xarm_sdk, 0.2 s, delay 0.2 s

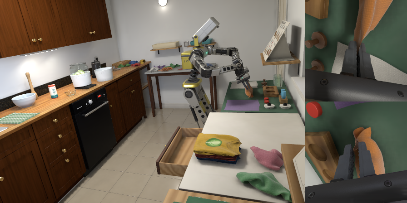R 495 -257 893, 42 7 -91, -91 -3 -42, 10. L 482 -27 893, 45 2 -89, -89 -4 -45, 2. Base. Camera 567 -2294 1501, -41 86 -31, 91 39 -14
right.set_servo_cartesian([495.0, -257.2, 892.7, -155.2, 2.6, -86.7])
right.set_gripper_position(79)
left.set_servo_cartesian([482.2, -26.7, 893.0, -153.5, -0.1, -87.6])
left.set_gripper_position(16)
base.move(0.0, 0.0, 0.0)

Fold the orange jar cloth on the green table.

right.set_servo_cartesian([465.7, -258.2, 865.3, -151.2, 4.6, -85.5])
right.set_gripper_position(40)
left.set_servo_cartesian([453.3, -27.1, 864.8, -147.8, 0.0, -87.5])
left.set_gripper_position(0)
